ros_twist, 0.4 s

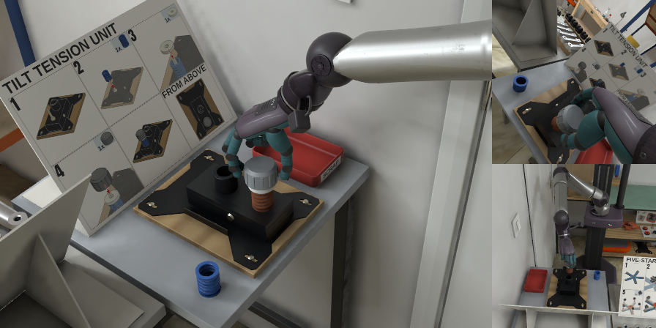R 605 -145 130, -1 -1 -100, 90 44 -2, 61, tips 15 9 124, 24 85 125, 7 84 125, -10 41 63, -21 39 57. Camera 52 450 819, 54 -55 -64, -74 -67 -6

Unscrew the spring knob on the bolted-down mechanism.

twist: {linear: {x: -0.002, y: 0.000, z: -0.001}, angular: {x: 0.01, y: -0.01, z: -1.41}}
gripper: {position: 0.060}
thumb: {thumb_x: -0.002, thumb_y: 0.002, thumb_z: 0.000}
index: {index_x: 0.000, index_y: 0.000, index_z: 0.000}
middle: {middle_x: 0.000, middle_y: 0.000, middle_z: 0.000}
ring: {ring_x: 0.000, ring_y: 0.000, ring_z: 0.006}
little: {little_x: -0.001, little_y: -0.002, little_z: 0.003}
